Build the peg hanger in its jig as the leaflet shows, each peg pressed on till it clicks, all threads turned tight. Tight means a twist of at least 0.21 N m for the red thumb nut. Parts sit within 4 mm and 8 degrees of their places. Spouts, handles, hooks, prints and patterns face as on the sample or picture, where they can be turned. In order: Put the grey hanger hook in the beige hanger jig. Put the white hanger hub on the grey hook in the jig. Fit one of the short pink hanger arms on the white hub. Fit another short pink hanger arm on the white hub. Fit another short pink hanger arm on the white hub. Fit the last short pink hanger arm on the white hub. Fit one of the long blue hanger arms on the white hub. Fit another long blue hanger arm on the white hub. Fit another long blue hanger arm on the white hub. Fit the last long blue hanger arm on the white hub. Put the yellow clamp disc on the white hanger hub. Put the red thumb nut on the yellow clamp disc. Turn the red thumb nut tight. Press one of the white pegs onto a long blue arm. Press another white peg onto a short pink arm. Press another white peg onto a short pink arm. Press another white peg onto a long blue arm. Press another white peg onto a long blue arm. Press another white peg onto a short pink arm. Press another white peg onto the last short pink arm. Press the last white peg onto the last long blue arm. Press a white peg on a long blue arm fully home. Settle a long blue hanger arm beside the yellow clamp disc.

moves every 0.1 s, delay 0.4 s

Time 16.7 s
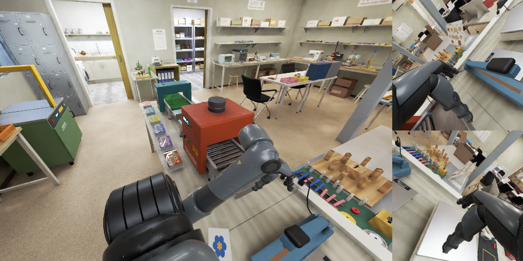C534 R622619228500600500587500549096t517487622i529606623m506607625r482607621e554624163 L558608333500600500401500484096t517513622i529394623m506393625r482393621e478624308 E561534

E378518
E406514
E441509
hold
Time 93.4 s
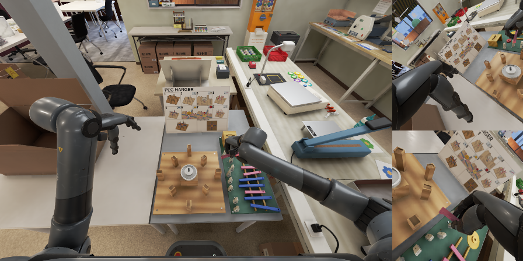C549 R539657350506599485462516591007t517535624i525559625m506558625r487542557e606595266 L437603333500600500466500406096t517513622i529394623m506393625r482393621e419619251 E500549

R459502495497489498500
R469506495498494499500e479502513
R482509497e487502507
R491510499
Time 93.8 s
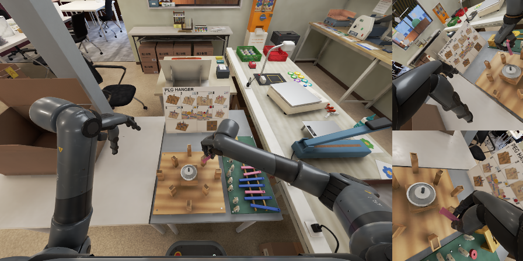C549 R514655347518596480435527571007t517535624i525559625m506558625r487542557e593596281 L437603333500600500466500406096t517513622i529394623m506393625r482393621e419619251 E500549

R497510499
R500507500
hold
R500501500
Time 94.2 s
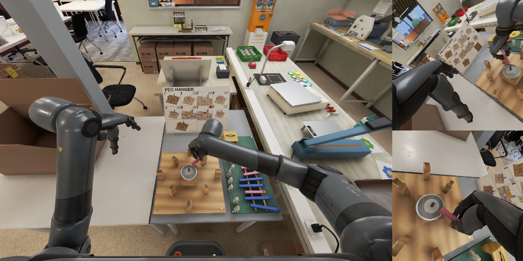C549 R502658345521595478430530565007t517535624i525559625m506558625r487542557e583597288 L437602333500600500466500406096t517513622i529394623m506393625r482393621e419619251 E500549

hold
hold
hold
Rt502512497r500501499
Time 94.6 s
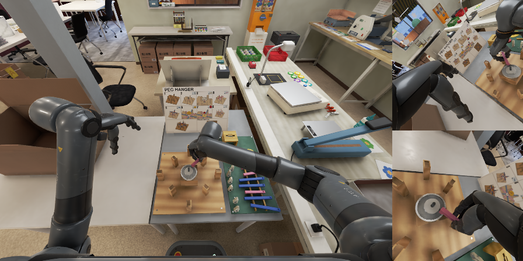C549 R502660345521595479430530565007t517535624i525559625m506558625r487542557e582598288 L437602333500600500466500406096t517513622i529394623m506393625r482393621e419619251 E500549

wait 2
R500502500
R500504500500501499500
R500509500
R500512500501499501500
R501510499506494506500
